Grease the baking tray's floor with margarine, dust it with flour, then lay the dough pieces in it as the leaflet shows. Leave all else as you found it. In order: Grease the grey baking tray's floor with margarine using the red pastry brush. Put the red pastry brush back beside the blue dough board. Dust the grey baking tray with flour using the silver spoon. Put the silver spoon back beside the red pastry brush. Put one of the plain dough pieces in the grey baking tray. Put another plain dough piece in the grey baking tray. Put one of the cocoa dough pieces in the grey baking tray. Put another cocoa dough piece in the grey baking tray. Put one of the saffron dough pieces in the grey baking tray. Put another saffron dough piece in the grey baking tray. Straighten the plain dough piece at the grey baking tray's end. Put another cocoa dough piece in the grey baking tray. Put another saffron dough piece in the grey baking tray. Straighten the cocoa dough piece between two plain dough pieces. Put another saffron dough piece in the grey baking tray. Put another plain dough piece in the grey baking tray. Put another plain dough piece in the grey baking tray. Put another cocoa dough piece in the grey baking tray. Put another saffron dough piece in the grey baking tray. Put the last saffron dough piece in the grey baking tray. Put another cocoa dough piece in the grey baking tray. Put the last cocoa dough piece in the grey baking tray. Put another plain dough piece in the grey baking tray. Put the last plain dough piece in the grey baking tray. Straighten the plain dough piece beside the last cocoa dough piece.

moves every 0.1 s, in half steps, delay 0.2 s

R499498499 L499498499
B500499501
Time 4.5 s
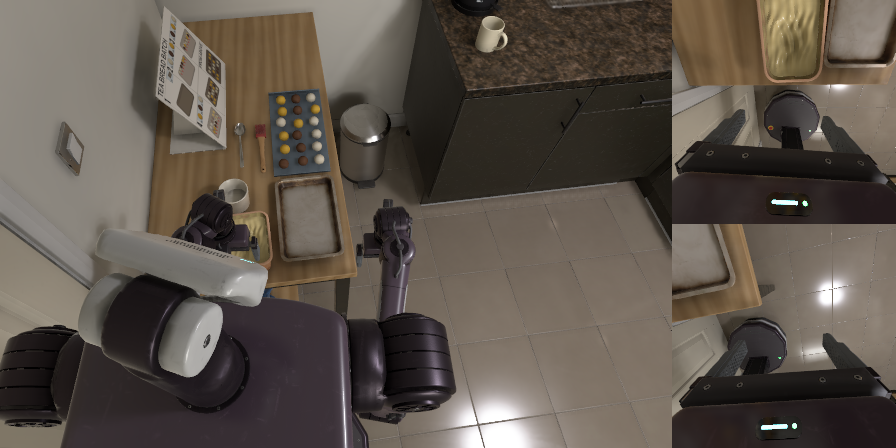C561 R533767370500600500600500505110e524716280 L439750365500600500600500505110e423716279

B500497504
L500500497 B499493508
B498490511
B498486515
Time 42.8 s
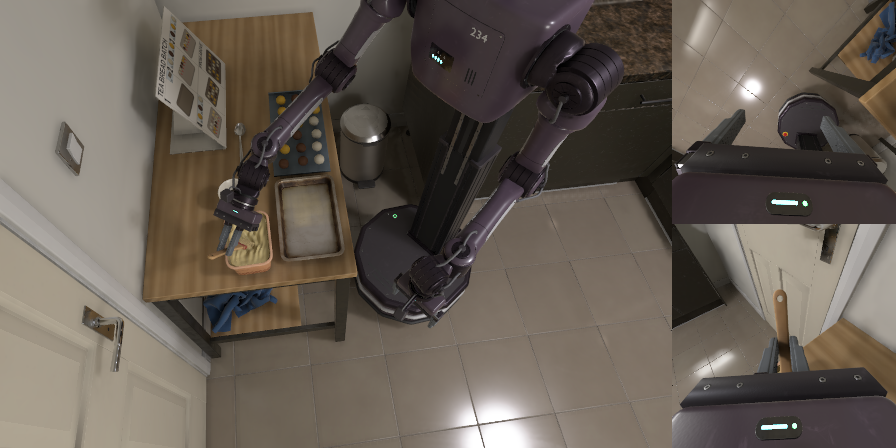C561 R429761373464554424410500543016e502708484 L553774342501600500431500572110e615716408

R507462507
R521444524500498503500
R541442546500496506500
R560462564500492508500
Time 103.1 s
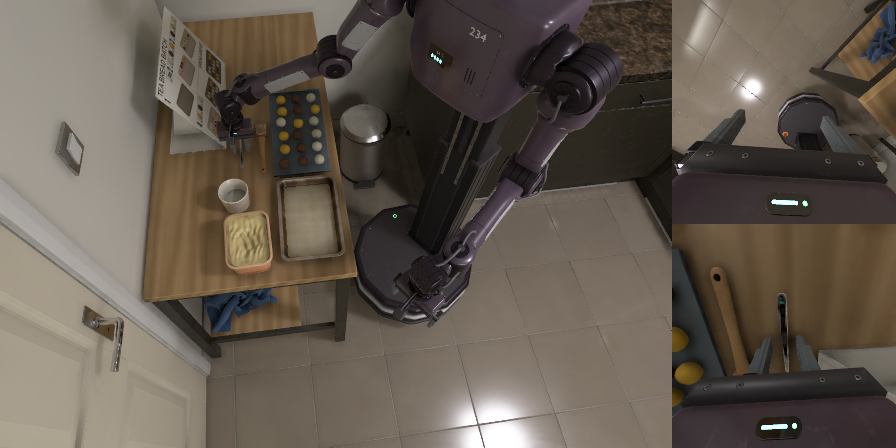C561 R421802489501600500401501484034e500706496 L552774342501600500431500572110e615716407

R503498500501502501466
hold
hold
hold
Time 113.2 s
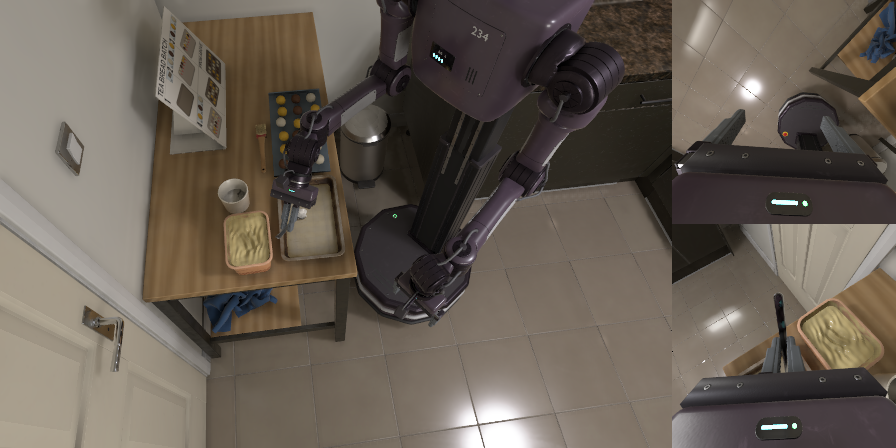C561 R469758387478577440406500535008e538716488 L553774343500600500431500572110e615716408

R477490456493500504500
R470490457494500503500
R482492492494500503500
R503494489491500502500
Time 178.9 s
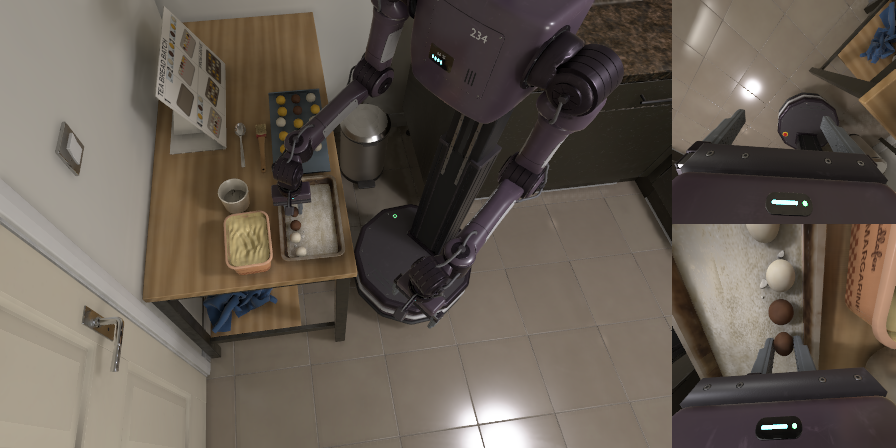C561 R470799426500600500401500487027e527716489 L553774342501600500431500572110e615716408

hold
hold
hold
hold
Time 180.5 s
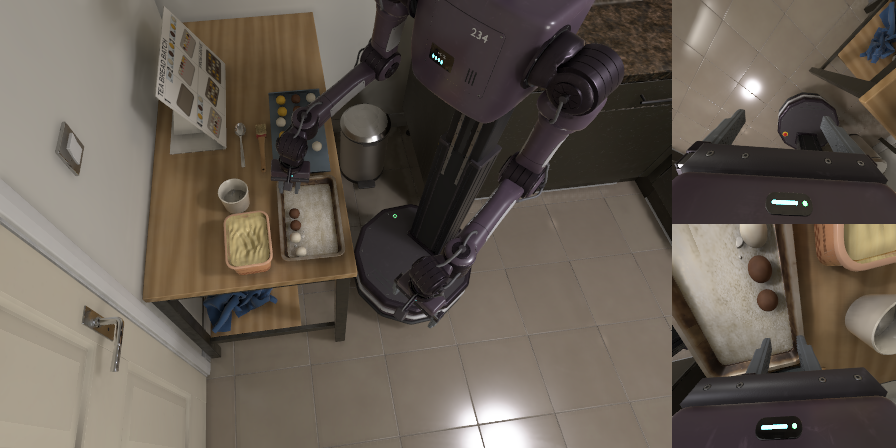C561 R464788443485599500401485498036e533714504 L553774342500600500431500572110e615716408

R464500594489530499500
R476488599492530491500
R494474602497530484500
R509468602500528479500
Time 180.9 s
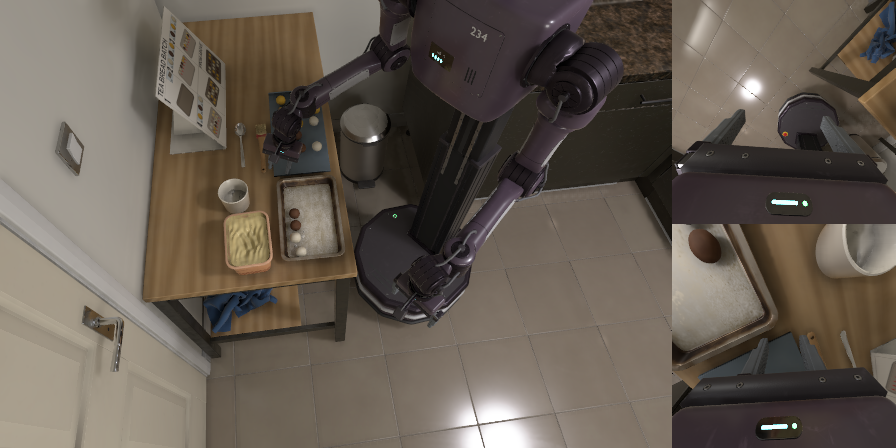C561 R455789465481598497404482521044e540713510 L553774342501600500431500572110e615716407

R518488594503524476500
R520508579504520478500
R513510547502512485500
hold
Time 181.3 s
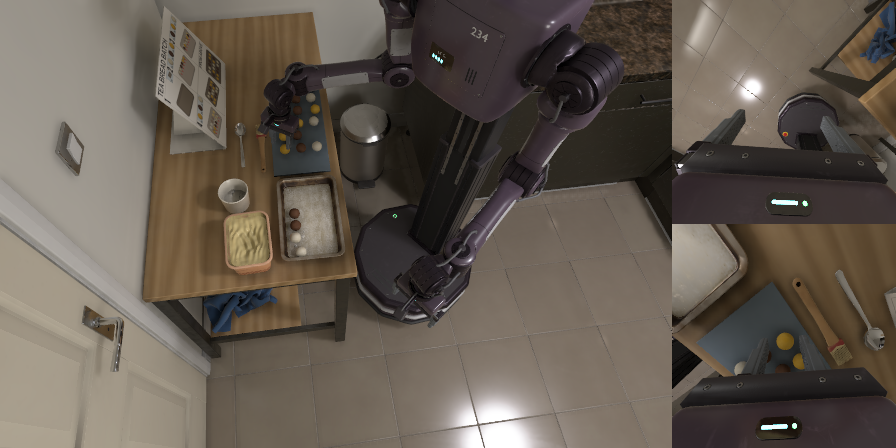C561 R457786486496600499409496540044e545715497 L553774342501600500431500572110e615716407

hold
hold
hold
hold
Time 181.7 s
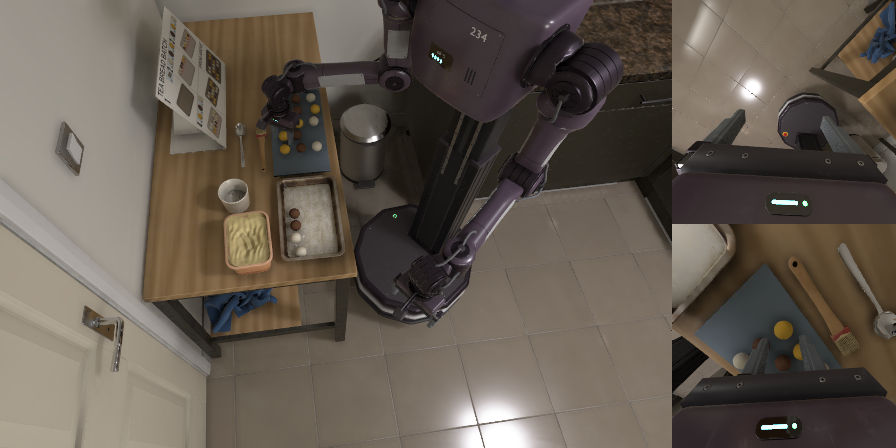C561 R458787490500600500410501543044e543716494 L553774342501600500431500572110e615716407

R503538497
R504572496
R504562502
R501534501
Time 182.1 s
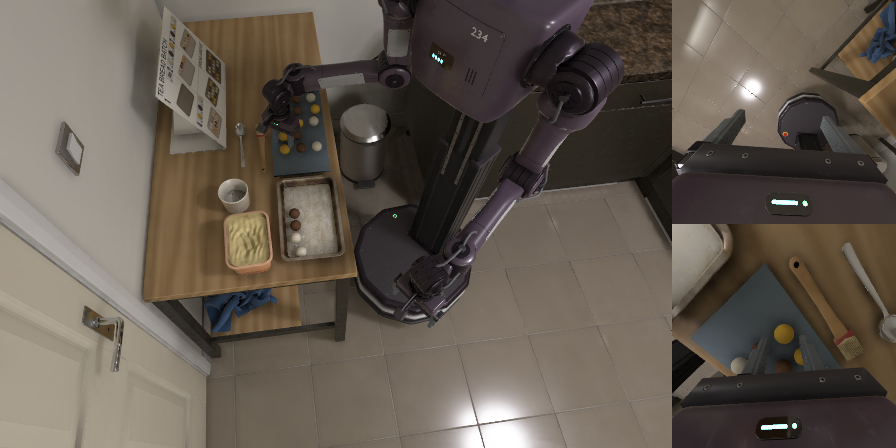C561 R458792489501600500410500543044e542715496 L553774342501600500431500572110e615716407

R504514502
hold
hold
R503498500500500500481
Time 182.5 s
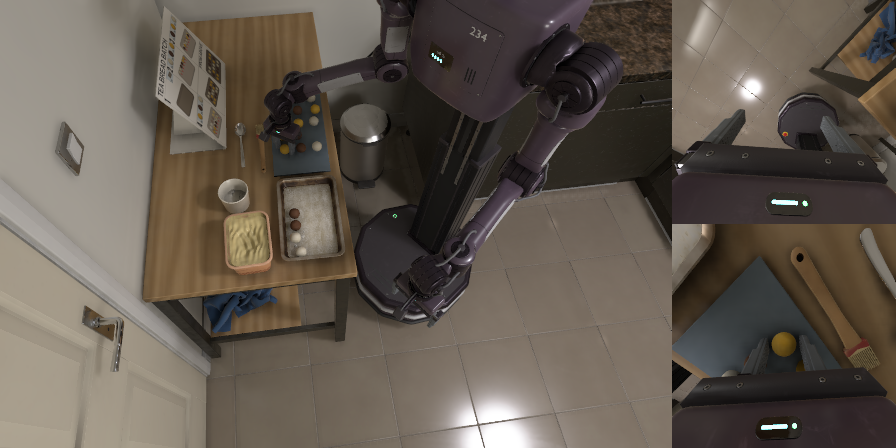C561 R458800489500600500410500543044e540715501 L553774342501600500431500572110e615716407

hold
hold
hold
hold
hold
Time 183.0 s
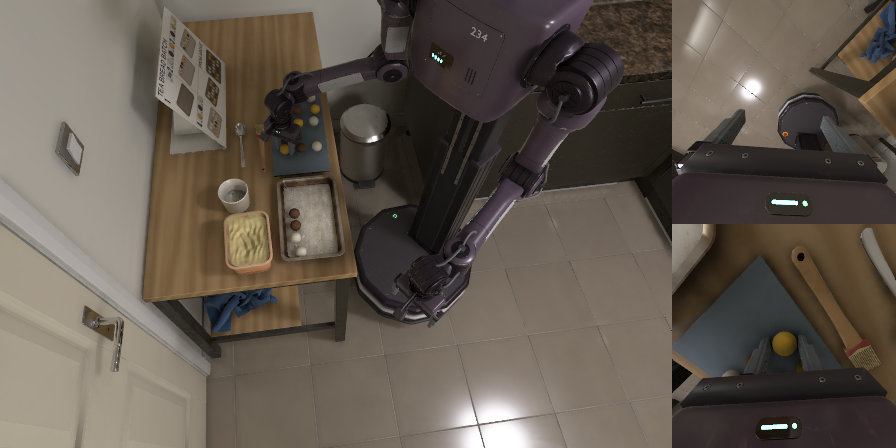C561 R458799489500600500410500543033e540715501 L553774342501600500431500572110e615716407

hold
hold
R501464499
R502432493500498503500
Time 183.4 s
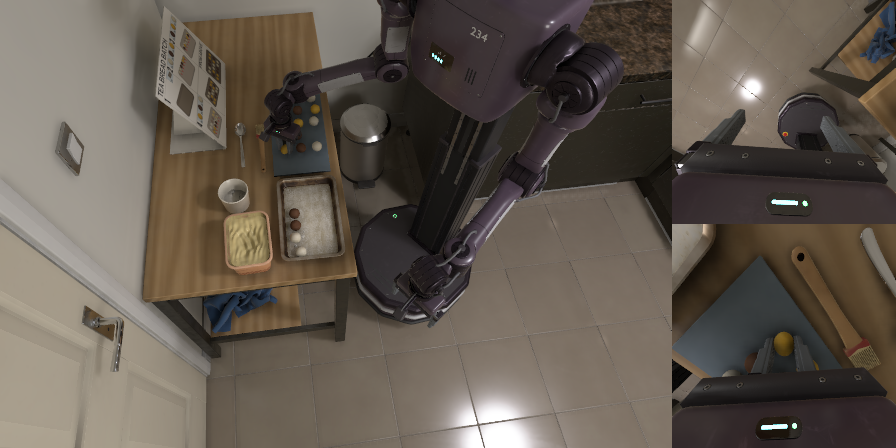C561 R458799489500600500410500543027e540715501 L553774342501600500431500572110e615716407

R508440464498488507500
R515466430497478511500
R518488409498472513500
R518504398499468511500
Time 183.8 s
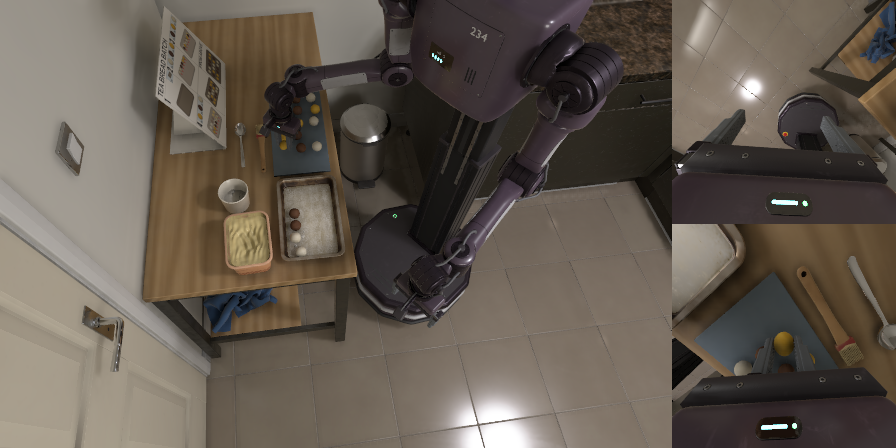C561 R459789484497600499407497538027e544715498 L553774342501600500431500572110e615716407

R521506395503464506500
R521500395505464503500
R523490394506464497500
R525488399503466492500
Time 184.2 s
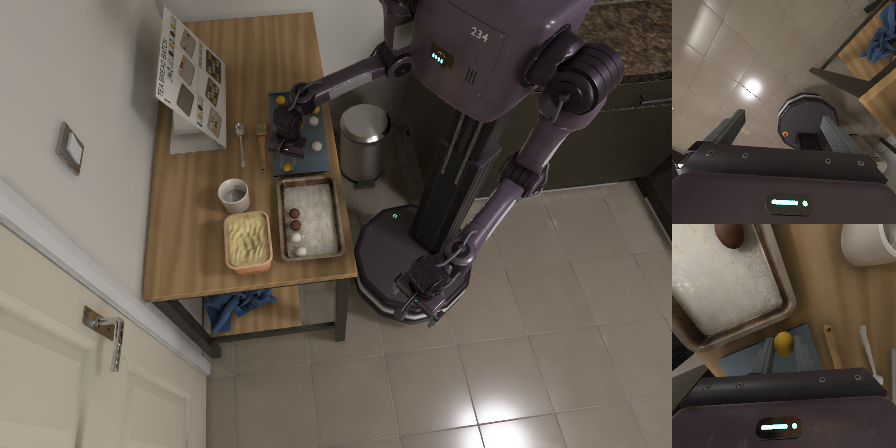C561 R463789461491600499401491513027e543714505 L553774342501600500431500572110e615716407

R522506411502472487500
R518530430502480487500
R509546462500490492500
R503552492
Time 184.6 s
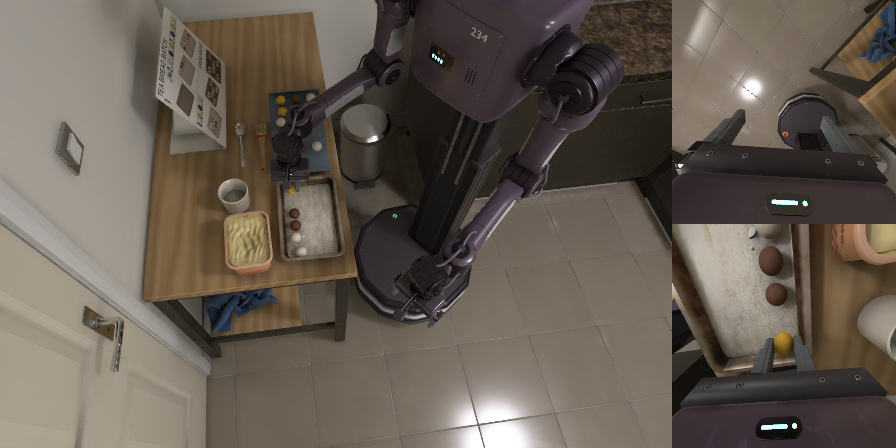C561 R467790440497600500401498490027e534715498 L553774342501600500431500572110e615716407

R501540504
R501522504499500501510
R501510501
hold
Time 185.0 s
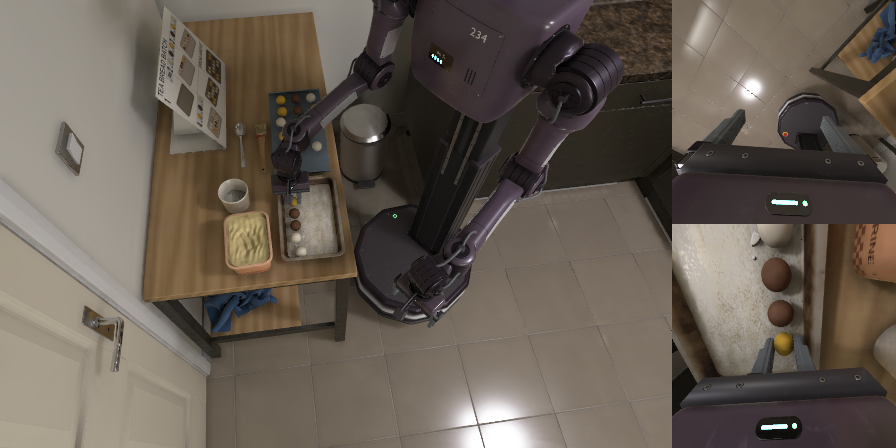C561 R468800437500600501401500487027e528715495 L553774342501600500431500572110e615716408

hold
hold
hold
hold
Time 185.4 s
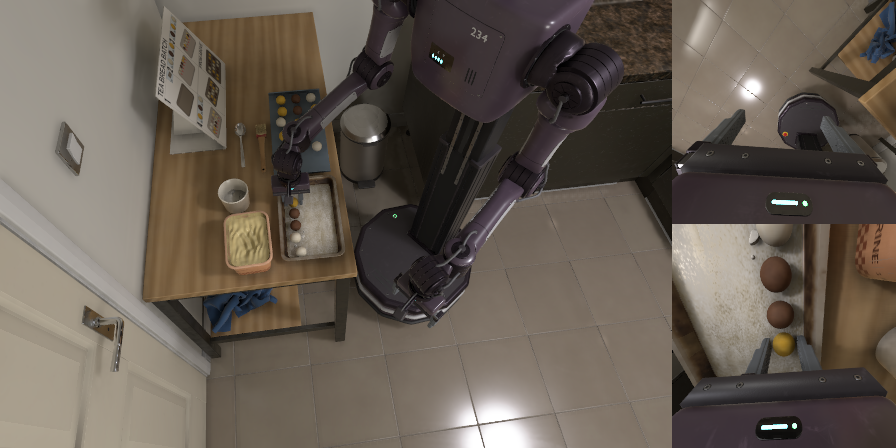C561 R468801437500600500401500487037e527715496 L553774342501600500431500572110e615716407

hold
hold
R503492500
R503462500
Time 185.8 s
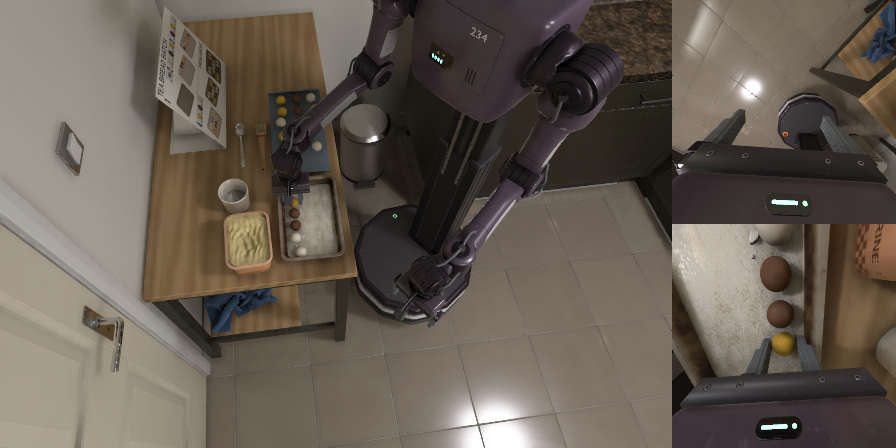C561 R468801437500600500401500487037e528715496 L553774342501600500431500572110e615716407

R500432506
R494436532498510504500
R485456562497522505508
R476480584498530507500
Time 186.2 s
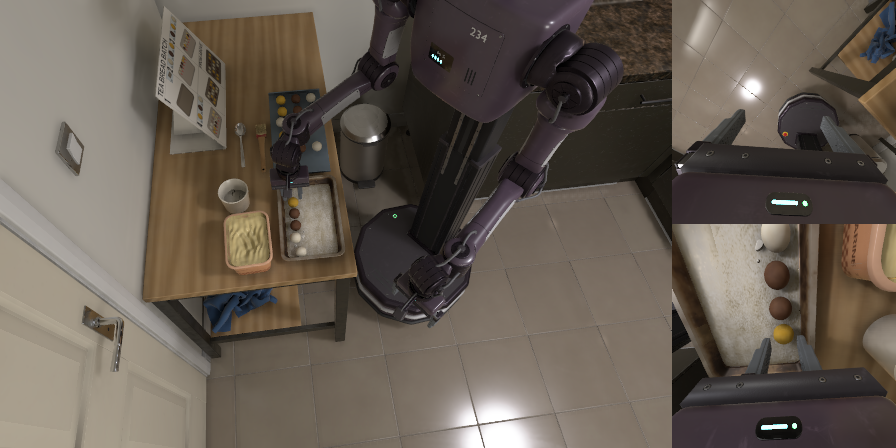C561 R468791438499600500401499488037e531716495 L553774342501600500431500572110e615716407

R471500593501532507500
R465508596503532506500
R464510592501534504500
R465508593503534503500e506500500
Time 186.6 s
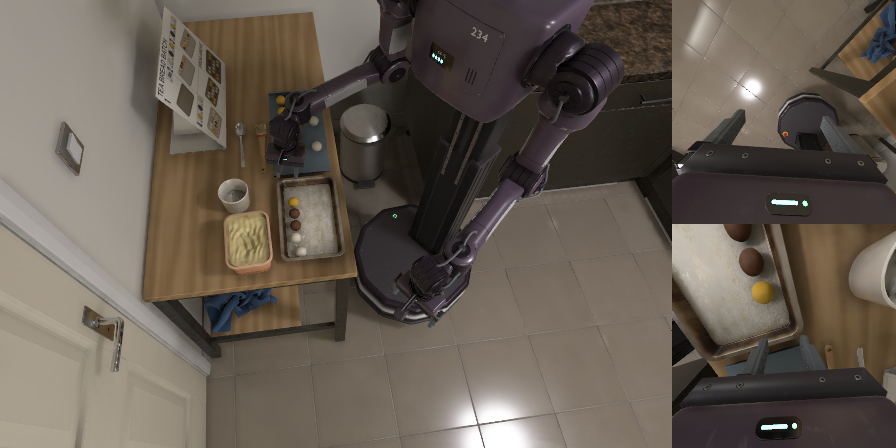C561 R462788457494600500401494510045e539715501 L553774342501600500431500572110e615716407

R465504593503534500500
R472498592504534499500
R482488591501534499500
R498476591497532497500
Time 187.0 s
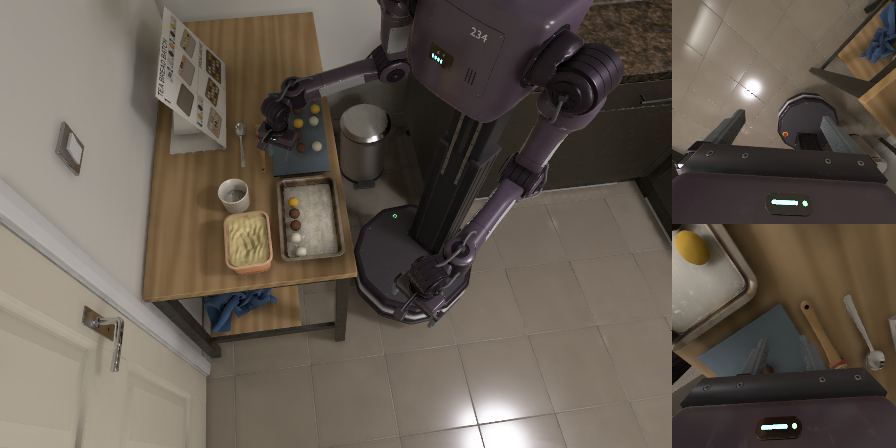C561 R454790477494600503407493536045e540715501 L553774342501600500431500572110e615716407

R511470587496532496500
R518486577495530494500
R523504565495524494500
R518508538497514497500
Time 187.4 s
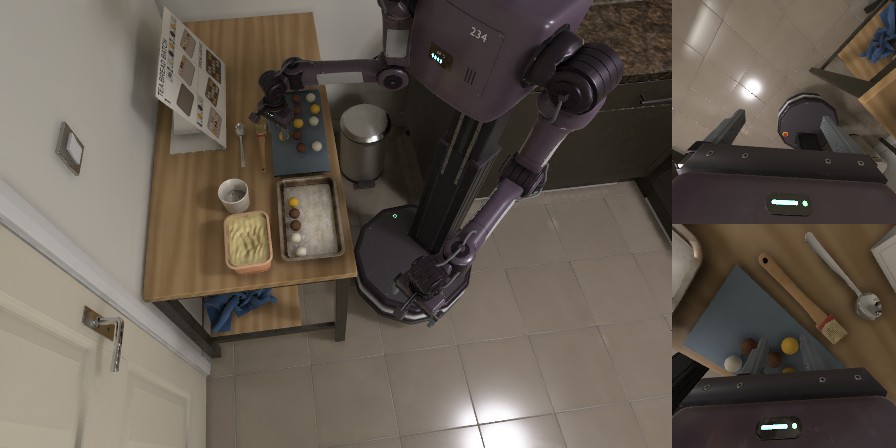C561 R454785497497600502419497558045e542716495 L553774342501600500431500572110e615716407

hold
R501498501
hold
hold
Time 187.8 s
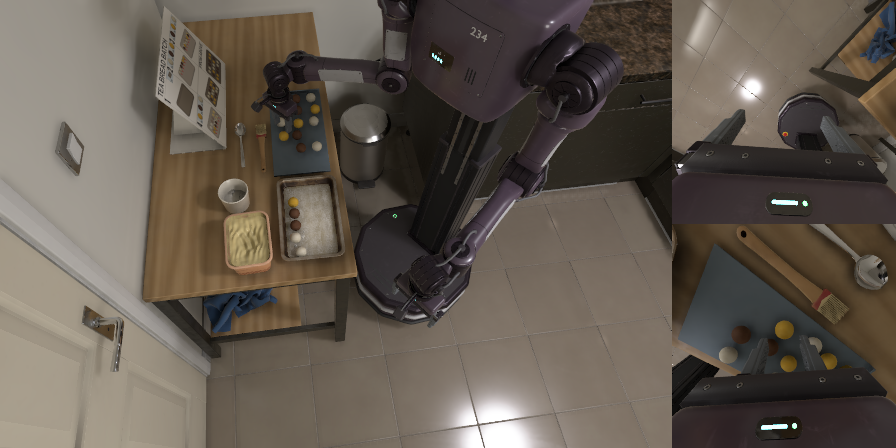C561 R457787504500600500424500565045e542716492 L553774342501600500431500572110e615716407

hold
R503538500
R503574500
R504564502
R501534501
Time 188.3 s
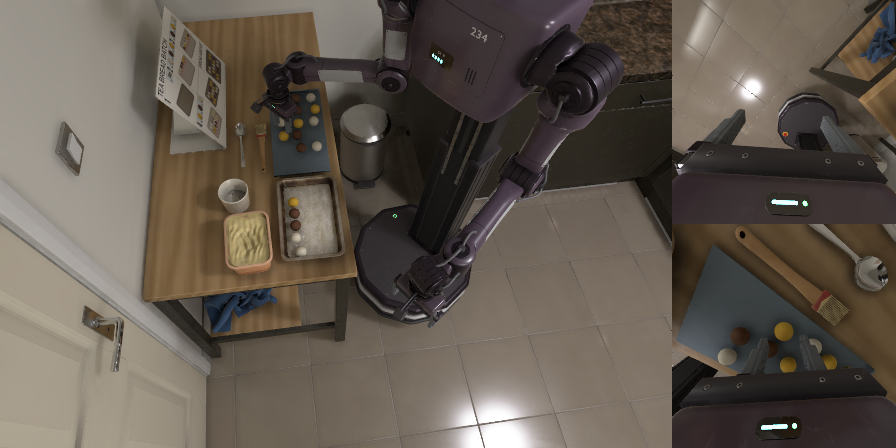C561 R456790503500600500424500565045e542716494 L553774342501600500431500572110e615716407

R503512500
hold
hold
R501498499500500500481
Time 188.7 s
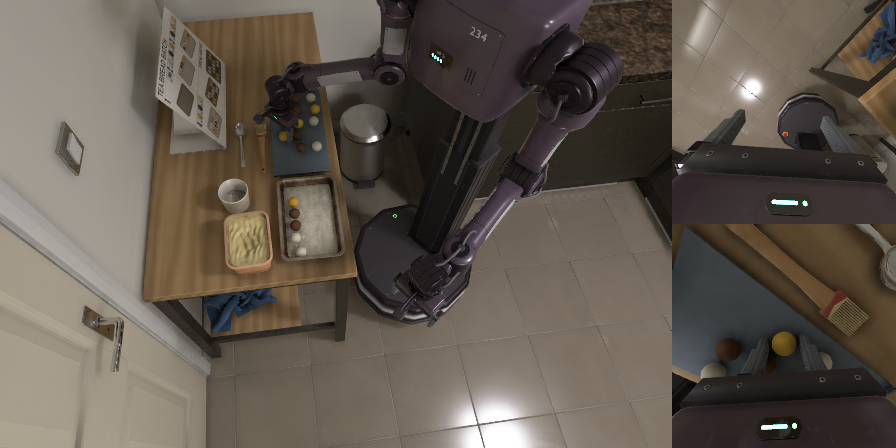C561 R456800504500600500424500565045e540715499 L553774343501600500431500572110e615716407

hold
hold
hold
hold
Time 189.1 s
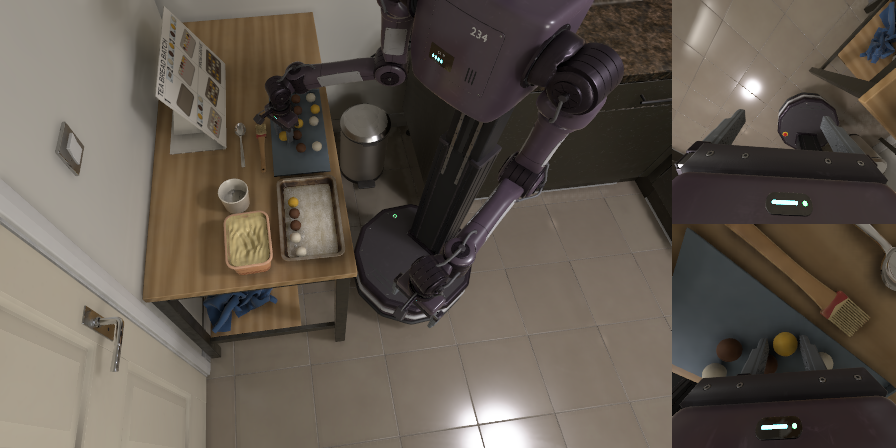C561 R457799503500600500424500565045e540715499 L553774342501600500431500572110e615716407

hold
hold
R501498501500500500496
hold
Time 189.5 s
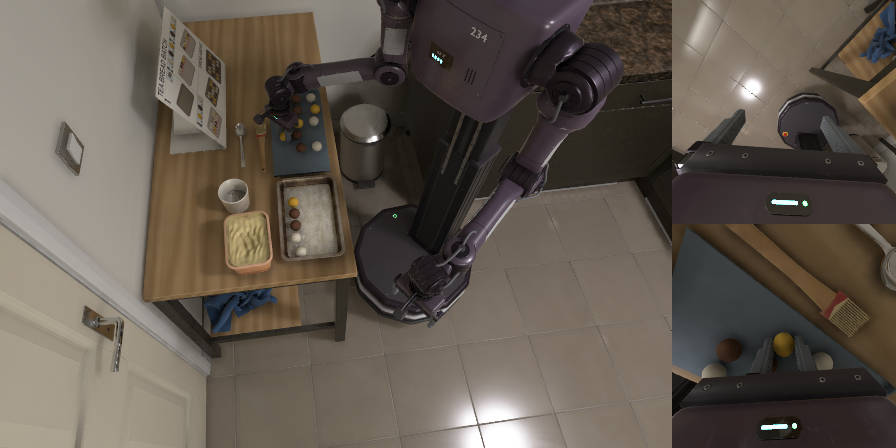C561 R457799503500600500424500565028e540715499 L553774342501600500431500572110e615716407

hold
hold
R503464500
R502432496499498501500
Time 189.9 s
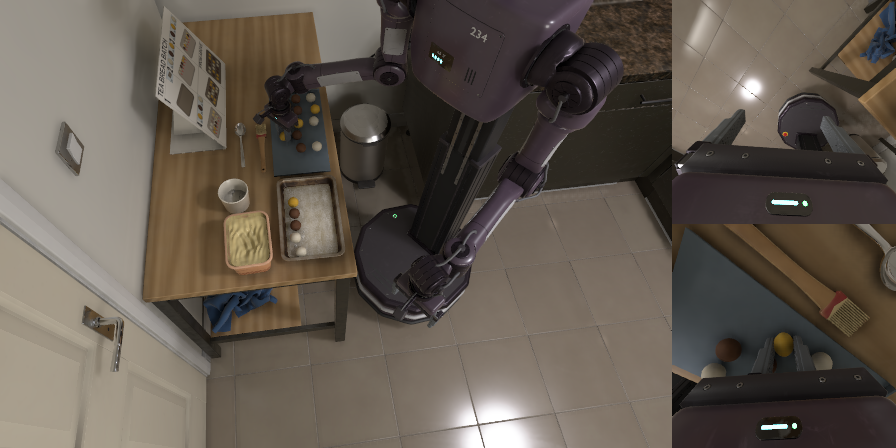C561 R456799504500600500424500565026e540715499 L553774342501600500431500572110e615716407

R497438479500488503500
R494462460501476501500
R494486446501470501500
R498504438503468503500
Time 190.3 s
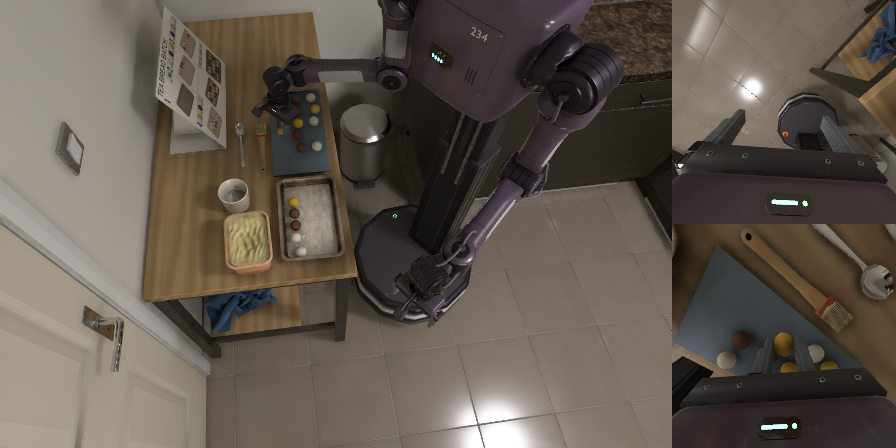C561 R456788500499600500420499560026e542716495 L553774342501600500431500572110e615716407

R507508430500466503500
R514504423499466501500
R523500415499468501500
R530498411501468501500
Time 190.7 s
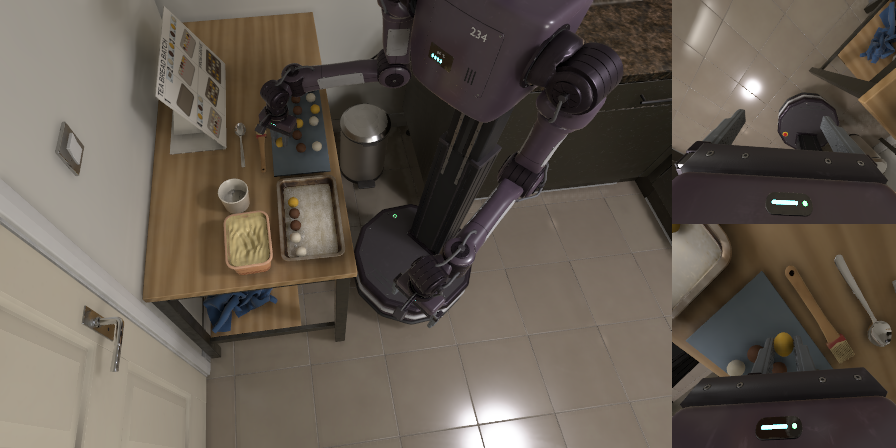C561 R456789486497600500408497538026e542715497 L553774342501600500431500572110e615716407

R532496410500466500500
R530490414499466499500
R527486417499466499500
R524486422500468497500
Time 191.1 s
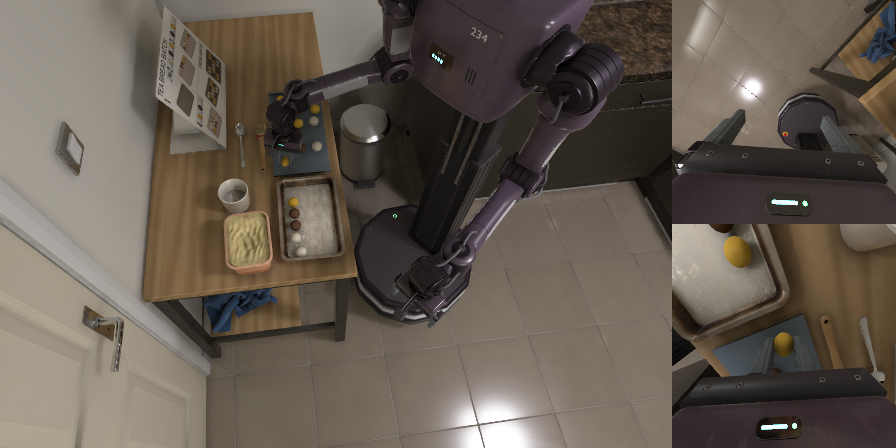C561 R462788466497600500401497513026e542715500 L553774342501600500431500572110e615716407

R521510433500472494500
R517538450499478496500
R510554475499488499500
R503554495500496500500
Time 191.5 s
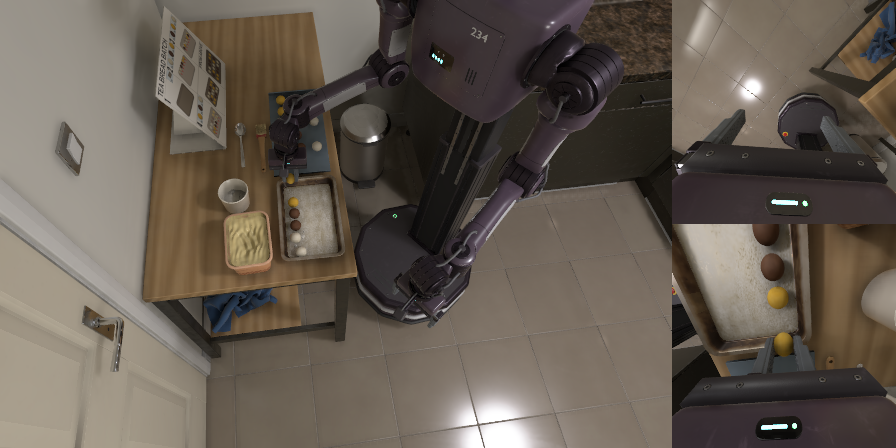C561 R466789450500600500400500490026e538716498 L553774342501600500431500572110e615716407

R501540501
R501522501500500500510
R501508501
hold
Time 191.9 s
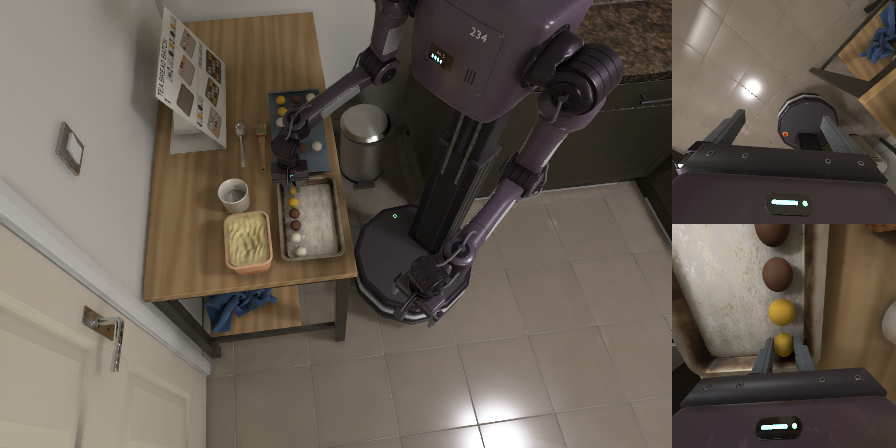C561 R467800448500600500401500487026e532715500 L553774342501600500431500572110e615716407

hold
hold
hold
hold
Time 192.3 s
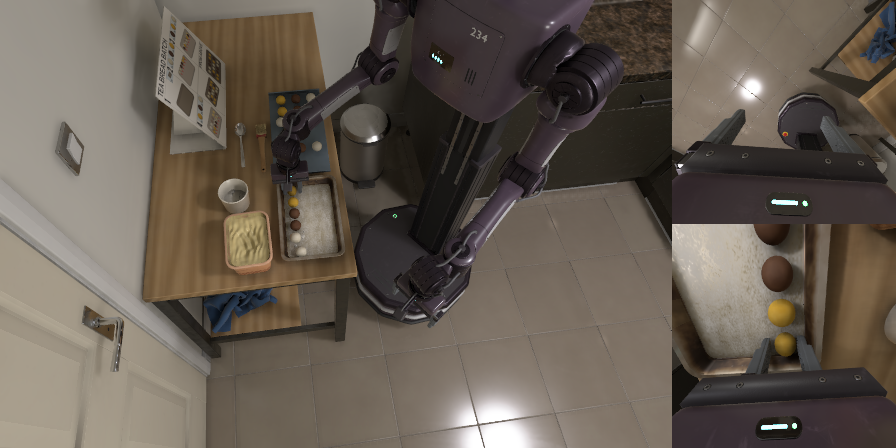C561 R467801448500600500401500486036e531715500 L553774342501600500431500572110e615716407

hold
hold
hold
R501462499
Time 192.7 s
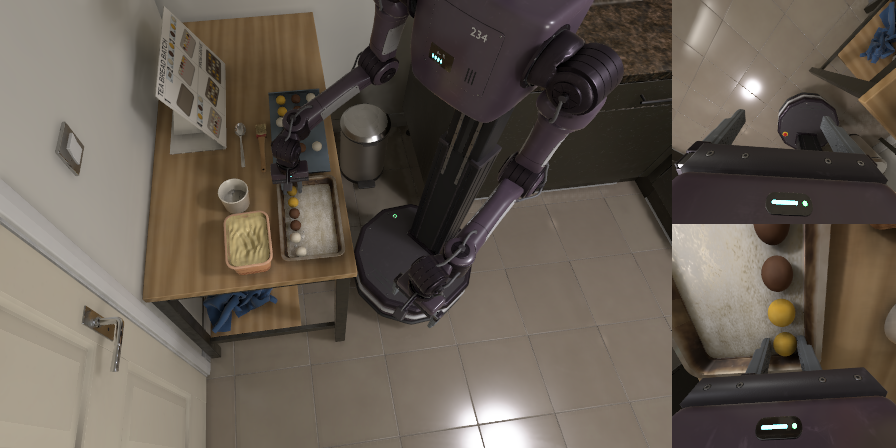C561 R467801448500600500401500487036e531715500 L553774342501600500431500572110e615716407

R503428503499500501500
R501434531497500503500
R501456564498498504508
R500478584500498506500
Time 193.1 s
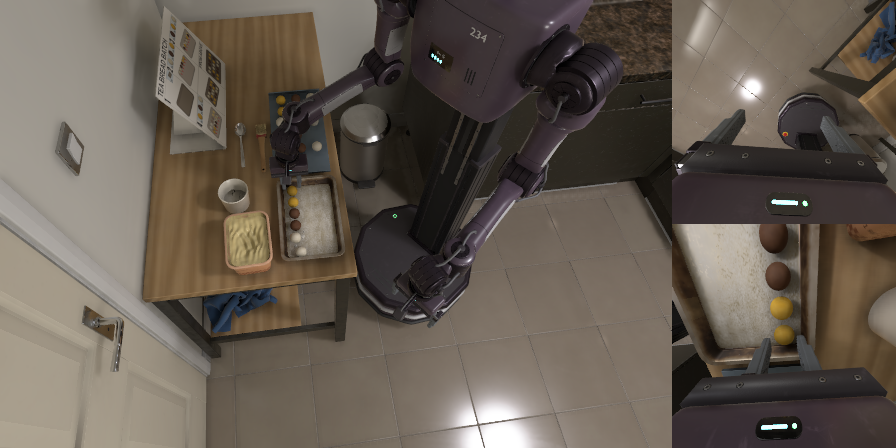C561 R467791449499600499401499487036e535715499 L553774342501600500431500572110e615716407

R499496592498500507500
R498504596498498510500
R498502596499498511500e530482548
R502490592501500504500
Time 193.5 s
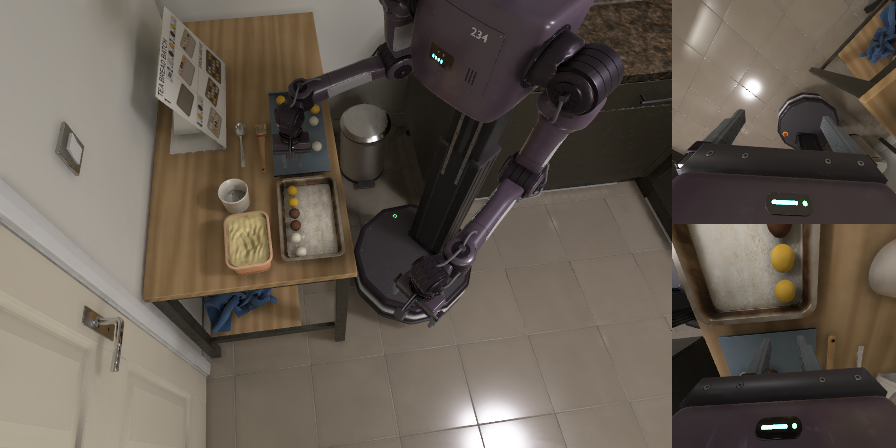C561 R466787467494600498401494486043e544714504 L553774342501600500431500572110e615716407

R506480591501504499500
R506476591502506493500
R508480590502508490500
R508502581502508490500
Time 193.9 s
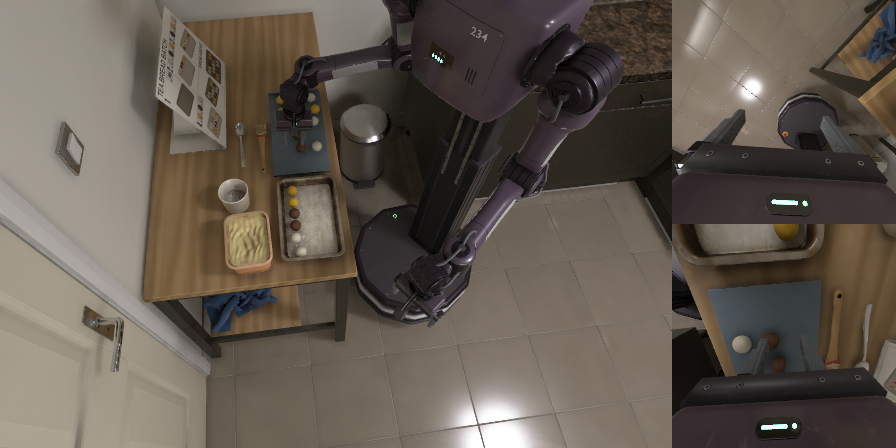C561 R467785488492600499401492487044e551712509 L553774342501600500431500572110e615716407

R508522568502506490500
R505518541502504493500
R503506516
hold
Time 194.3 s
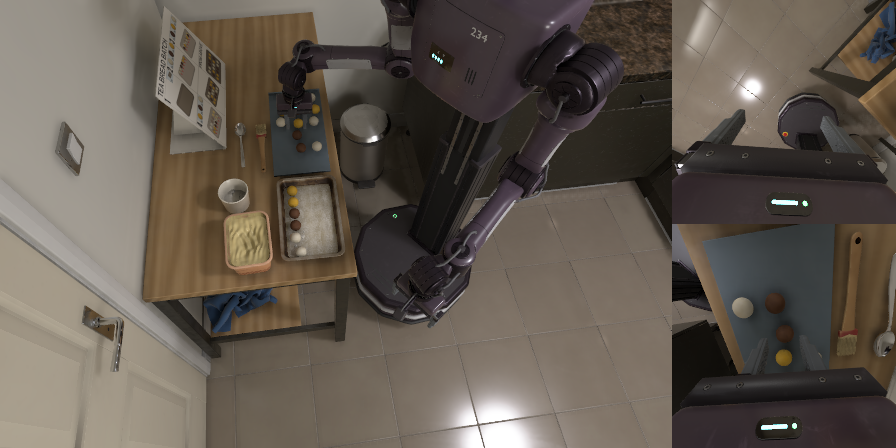C561 R468786504499600500400499492044e548713504 L553774342501600500431500572110e614716407

hold
hold
hold
R504500456498500504494
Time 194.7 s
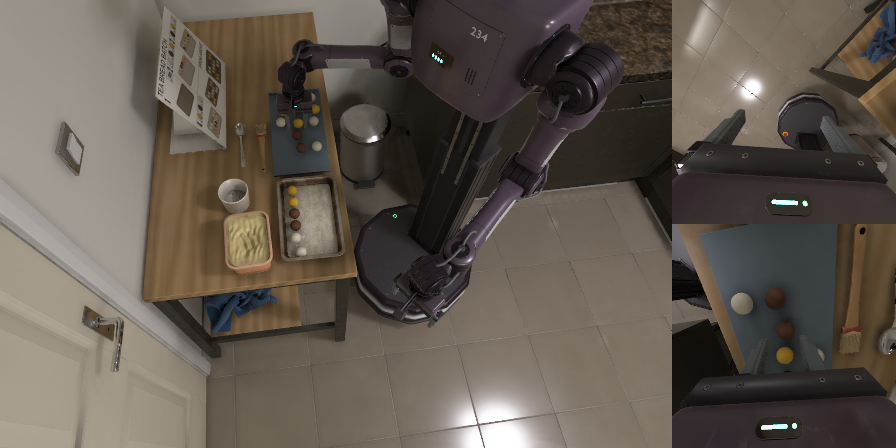C561 R468787505500600500400500492044e547713505 L553774342501600500431500572110e615716407

R508500413498498510500
R511500396498498510500
R511500396498498507500
R509500396498498504500
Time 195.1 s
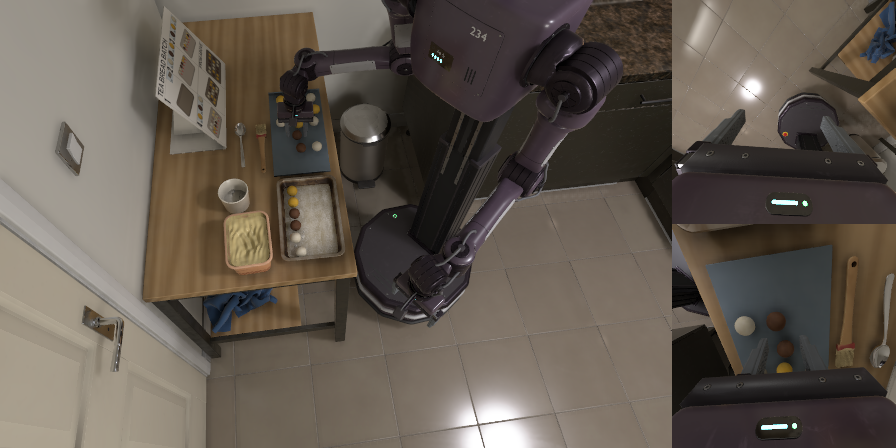C561 R469787493496600499400496491040e551713506 L553774343501600500431500572110e615716407

R507500400
R508502401499498501500
R510502400
R510502400500498500500
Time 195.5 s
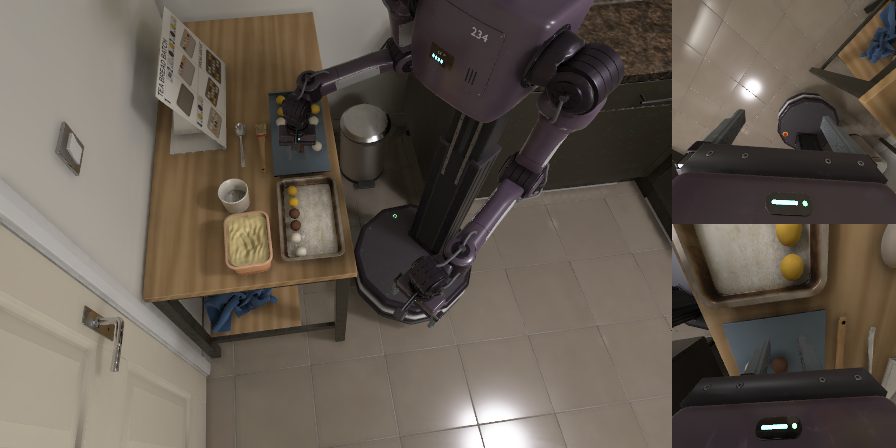C561 R470787470493600499401493490038e550712508 L553774342501600500431500572110e615716407

R508500398
R510498400500498497500
R510496400
R511496399500498497500
